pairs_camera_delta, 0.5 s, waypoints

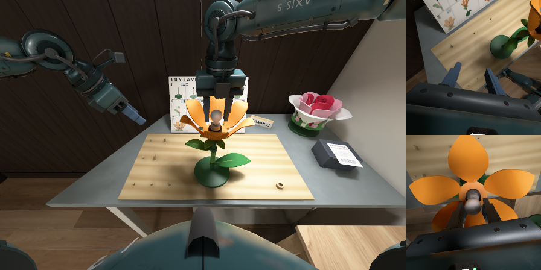R 39 -53 388, 0 75 66, 100 -5 6, 44. L -205 -59 417, 36 46 81, 64 51 -57, 55. Base. Head 0 42. Camera 512, 0 -74 -67

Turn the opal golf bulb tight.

R: position x=+2 y=+0 z=+1 rotation rx=+0.2 ry=-50.8 rz=-45.7 | L: position x=+0 y=+0 z=+0 | base forward=+0 left=+0 turn_left=+0.0
